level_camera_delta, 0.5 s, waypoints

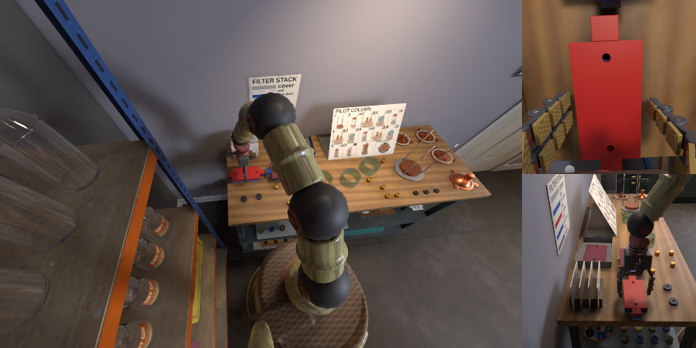R -85 882 598, 1 100 -1, 12 -1 -99, 96. Base. Camera 924, 0 83 55, 100 0 0

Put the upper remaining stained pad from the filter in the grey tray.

R503446501
